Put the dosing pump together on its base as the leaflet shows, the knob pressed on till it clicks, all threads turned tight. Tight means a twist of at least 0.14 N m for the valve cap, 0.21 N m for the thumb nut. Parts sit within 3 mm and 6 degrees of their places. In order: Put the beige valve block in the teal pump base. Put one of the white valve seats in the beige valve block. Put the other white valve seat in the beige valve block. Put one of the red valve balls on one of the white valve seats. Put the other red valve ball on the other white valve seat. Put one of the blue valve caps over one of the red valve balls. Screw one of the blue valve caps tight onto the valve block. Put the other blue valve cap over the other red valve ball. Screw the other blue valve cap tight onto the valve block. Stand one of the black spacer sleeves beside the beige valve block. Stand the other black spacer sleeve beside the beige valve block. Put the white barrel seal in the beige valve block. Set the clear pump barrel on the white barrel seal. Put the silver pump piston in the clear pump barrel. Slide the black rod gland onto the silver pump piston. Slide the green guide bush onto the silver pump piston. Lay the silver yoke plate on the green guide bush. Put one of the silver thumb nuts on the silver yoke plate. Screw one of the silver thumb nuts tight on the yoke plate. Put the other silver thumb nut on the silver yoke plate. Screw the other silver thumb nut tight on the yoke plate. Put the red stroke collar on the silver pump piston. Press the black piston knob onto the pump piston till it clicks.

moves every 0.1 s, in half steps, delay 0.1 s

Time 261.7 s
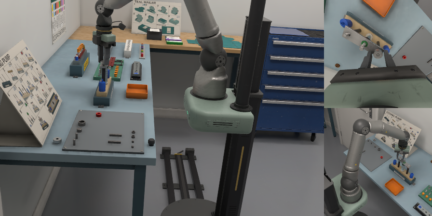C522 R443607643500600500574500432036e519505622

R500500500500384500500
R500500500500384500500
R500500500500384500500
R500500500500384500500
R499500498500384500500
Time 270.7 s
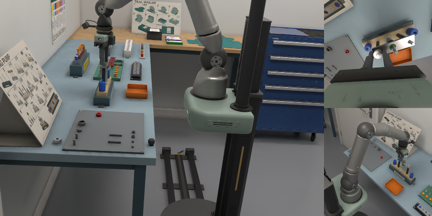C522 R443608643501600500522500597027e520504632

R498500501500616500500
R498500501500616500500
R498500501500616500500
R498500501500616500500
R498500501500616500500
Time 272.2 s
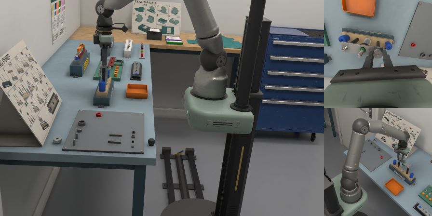C522 R443608643499600500528500404027e519506619

R500500500500400500508
R500500500500386500500
R500500500500384500500
R500500500500384500500
R500500500500384500500
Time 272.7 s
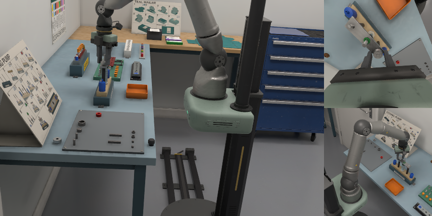C522 R443608642500600500583500445035e520505624

R500500500500384500500
R500500500500386500500
R500498500500384500500
R500498500500384500500
R500500500500386500500
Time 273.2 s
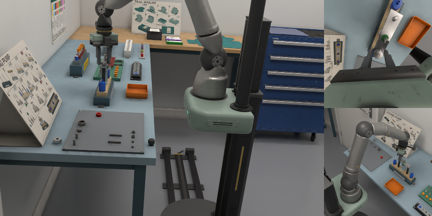C522 R443608642500600500586500551035e520504630

R500502500500384500500
R500500500500384500500
R500500500500384500500
R500500500500386500500
R500500500500384500500
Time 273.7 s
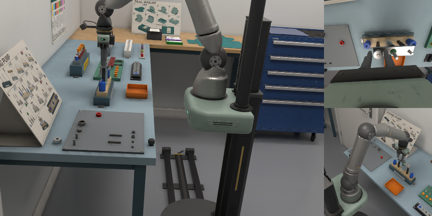C522 R443608642500600500481500598035e521504635

R500500500500384500500
R500500500500384500500
R500500500500386500500
R500500500500384500500e502500508
R500500500500384500500
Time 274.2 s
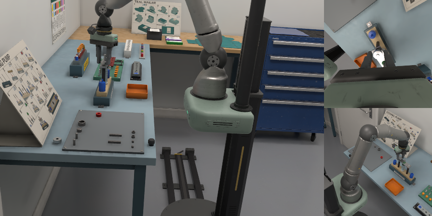C522 R443608643500600500404500527035e521504639

R499500498500384500500
R501500502500384500500
R500500500500392500500
R500500500500434500500
R500500500500486500465
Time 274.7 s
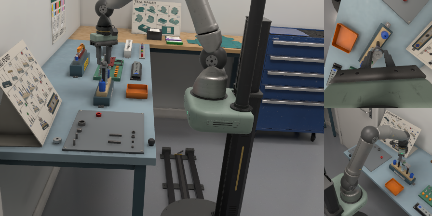C522 R443608643500600500432500427035e521504643

R500500500500546500500
R499500498500594500500
R499500498500614500500
R499500498500616500500
R499500498501616502500
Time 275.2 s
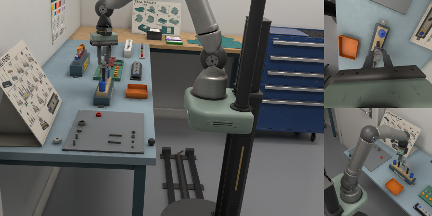C522 R443608643500600500405501468027e521504641

R499500498501616502500
R499500498500616500500
R499500498500616500500
R498500499500616500500
R498500499500616500500
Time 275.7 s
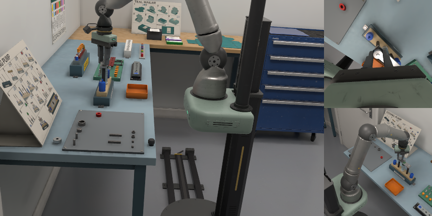C522 R443608643500600500430500571027e521504636

R498500499500616500500
R498500499501616502500
R498500499501616502500
R498500499501616502500
R498500501500616500500
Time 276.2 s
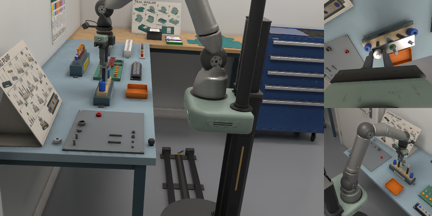C522 R443608643501600500533500594027e520504632

R498500501500616500500
R498500501501616502500
R498500501501616502500
R498500501500616500500
R498500501500616500500e496504472
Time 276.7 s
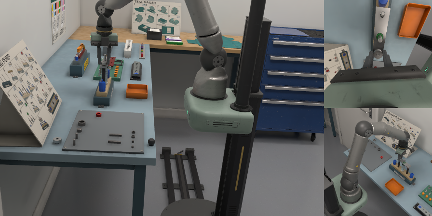C522 R443608643500600500599500512027e520504627

R500500500500616500500
R500500500500616500500
R500500500500616500500
R500500500500608500500
R500500500500566500500
